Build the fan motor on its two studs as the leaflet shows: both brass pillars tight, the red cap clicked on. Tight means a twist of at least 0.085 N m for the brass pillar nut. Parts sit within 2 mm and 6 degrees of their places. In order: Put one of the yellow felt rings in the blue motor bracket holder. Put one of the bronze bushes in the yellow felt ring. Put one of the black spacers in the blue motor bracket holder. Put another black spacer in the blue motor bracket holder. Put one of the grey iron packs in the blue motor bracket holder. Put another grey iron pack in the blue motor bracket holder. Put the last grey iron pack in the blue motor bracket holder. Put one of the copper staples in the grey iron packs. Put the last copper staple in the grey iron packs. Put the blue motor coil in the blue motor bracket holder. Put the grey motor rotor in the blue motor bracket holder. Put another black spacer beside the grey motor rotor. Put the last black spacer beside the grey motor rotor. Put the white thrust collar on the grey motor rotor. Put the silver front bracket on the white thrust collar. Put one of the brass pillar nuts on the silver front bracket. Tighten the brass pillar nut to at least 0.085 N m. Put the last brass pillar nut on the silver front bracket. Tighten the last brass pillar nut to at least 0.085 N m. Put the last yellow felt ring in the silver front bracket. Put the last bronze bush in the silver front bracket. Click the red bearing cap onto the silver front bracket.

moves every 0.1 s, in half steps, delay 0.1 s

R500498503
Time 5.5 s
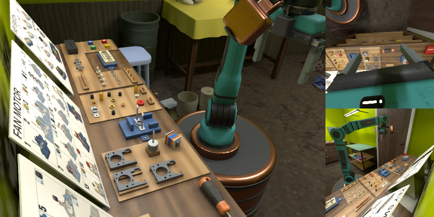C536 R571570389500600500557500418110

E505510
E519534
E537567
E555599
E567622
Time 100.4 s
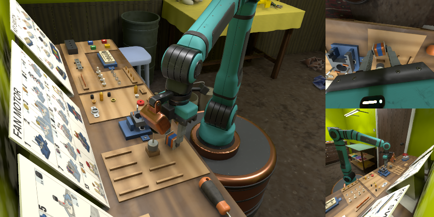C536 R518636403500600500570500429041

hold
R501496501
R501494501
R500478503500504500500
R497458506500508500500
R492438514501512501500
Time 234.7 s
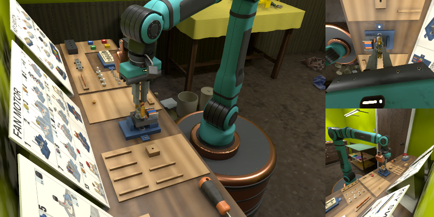C536 R492620422500600500420500440015

R502516501
R502518501
R502518501499502502500
R502514501499516502500
R502508501500530500500
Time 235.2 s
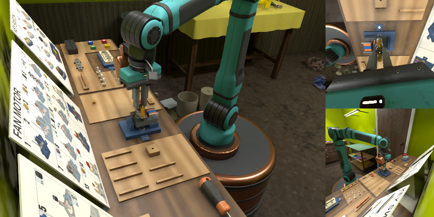C536 R492624422500600500420500440015

R502502501500540500500
R501502503500542500500
R501502503500544500500
R501500503498542499500
R501500503500528500500
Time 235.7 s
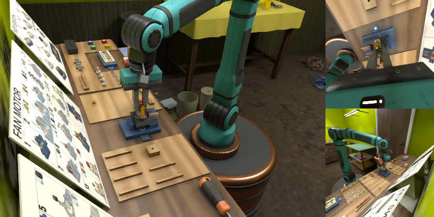C536 R492625422500600500406500465015

hold
hold
hold
R501498502500500500515
R500498502500500500506
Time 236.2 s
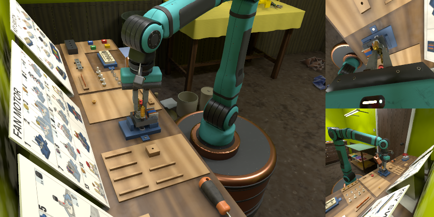C536 R492626422500600500403500477015

hold
hold
R502494500
R502484500
R501470502
R499456504
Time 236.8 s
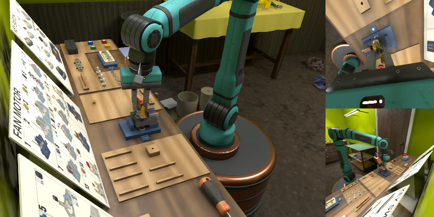C536 R492625422500600500403500477021

R496450507
R485458513500498500500
R472470522500496500500
R450484537500494500500
R432492549500492500500
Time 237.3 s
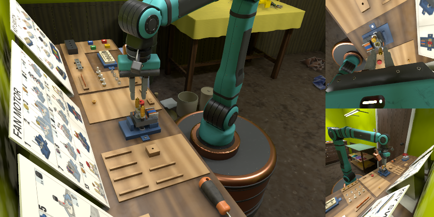C536 R489616424500600500403500476021

R414498562500490500500
R403500569500490500500
R397504574500488500500
R397510575499488502500
R403528571499488502500
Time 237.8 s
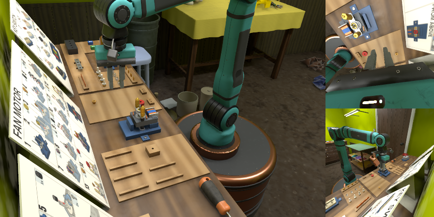C536 R470616437501600500405500469021

R409548565501488503500
R427572552502488501500
R449586538502490501500
R472584521502492501500
R489566510501494503500
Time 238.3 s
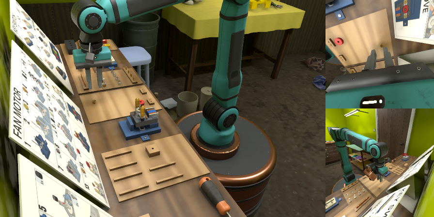C536 R451628450501600500408501460021

R498538504
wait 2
R502498501
hold
R502500501
R502504501
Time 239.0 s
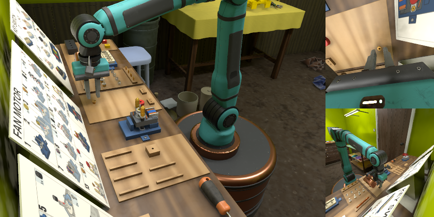C536 R449637451500600500410500457021

R502510501
R502514501
R502514501
R502512501
R502510501
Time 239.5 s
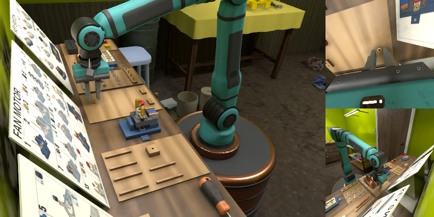C536 R449640451500600500410500457021

R502506501
R502504501
hold
R503498499500500500489
hold
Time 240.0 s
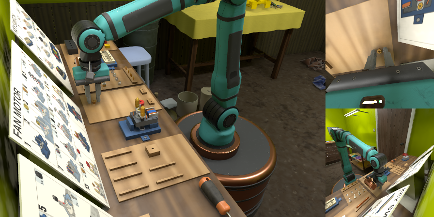C536 R449642451500600500410500457021

hold
R502498501
R502486501
R504466502500498500500
R508436497500496500500
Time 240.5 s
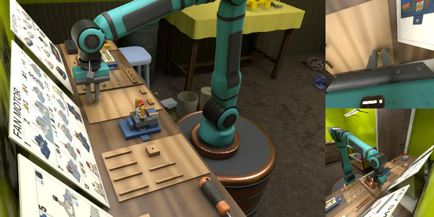C536 R450640451500600500410500457014

R518410491500494500500
R533398478500492500500
R553400466500490500500
R572418451500488500500
R588440440498488499500
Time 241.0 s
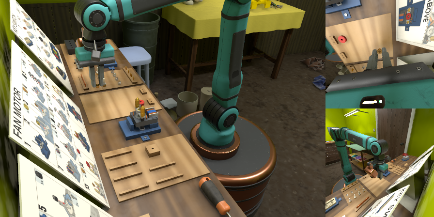C536 R456621447500600500412500452014

R599464434498488499500
R603482430498488499500
R604494430498488499500
R602498429499488497500
R591498438498490499500
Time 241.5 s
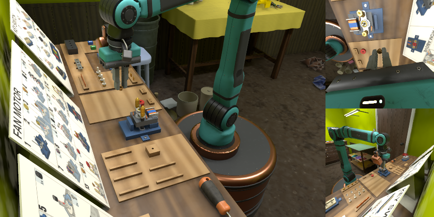C536 R478615431499600500417499444014

R573502451498492499500
R552508468
R531518481
R517520490500498500500
hold
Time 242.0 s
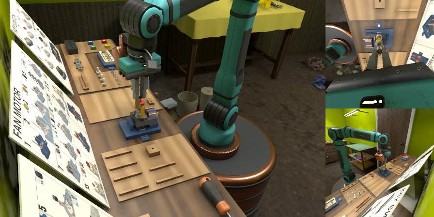C536 R492617422500600500420500440014

hold
hold
R500504503
R500508503
R500516503
R500520503
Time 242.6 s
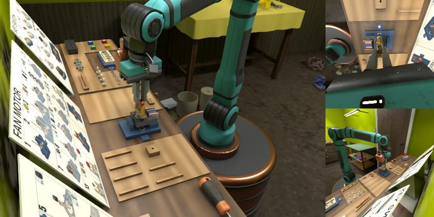C536 R492619422500600500420500440014

R500522500
R500520500500502500500
R502514501500516500500
R502510501500530500500
R502504501500540500500
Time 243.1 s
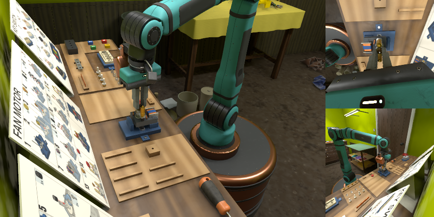C536 R492624422500600500419500442014

R502502501500542500500
R501504503500544500500
R501506503500542500500
R501504503500528500500
hold
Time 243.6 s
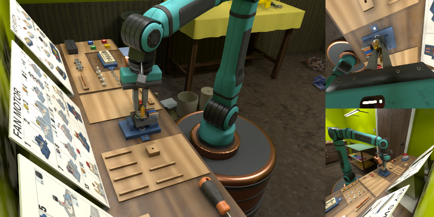C536 R492625422500600500404500472014

hold
hold
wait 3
R502498500498500500515
R502498500498502500505
hold
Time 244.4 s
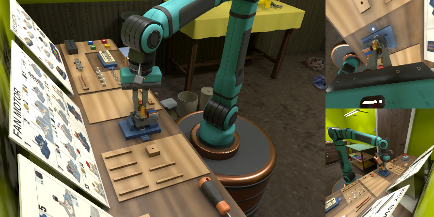C536 R492626422500600500403500477024

R500496502500500500500
R500496502
R502484502
R501470502
R501456504500504500500
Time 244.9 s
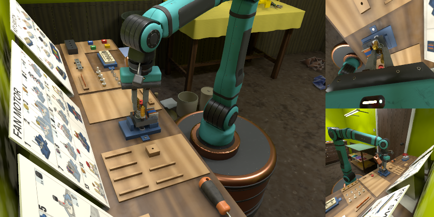C536 R492625422500600500403500477019

R500452508500508500500
R499458520500512500500
R500470537500518500515
R499484557500526500500
R499492573500534500500
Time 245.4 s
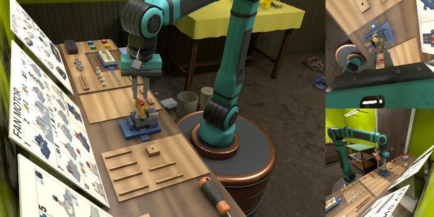C536 R492616425500600500401500484019

R497498582500540500500
R495500584500542500500
R497512580502544500500
R498522574502544500500
R498540565502544500500
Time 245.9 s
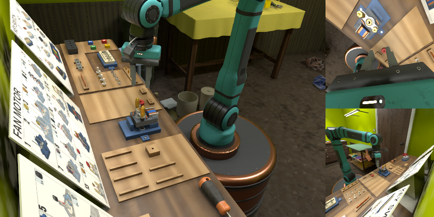C536 R491616442500600499401500515034

R498554556500544502500
R499572540501544502500
R501580530500542500500
R501574517500534500500
R500560509500524500500
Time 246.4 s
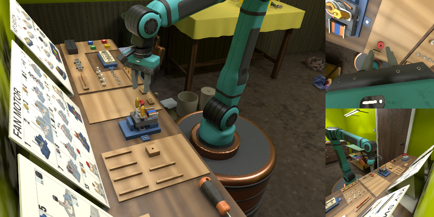C536 R490630454500600500412500548034

R502536503
hold
hold
hold
hold
hold
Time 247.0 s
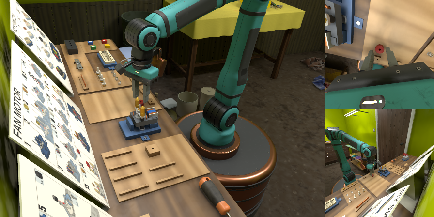C536 R490638455500600500418500557034

R501504502
R501510502
R501514502
R501514502
R501514502
R503512501
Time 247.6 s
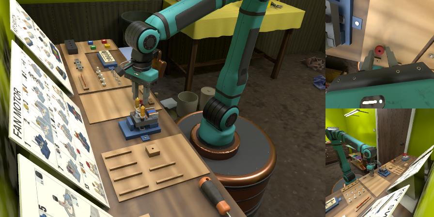C536 R490641455500600500418500557034

hold
R503502501500502500481
R501500502
hold
hold
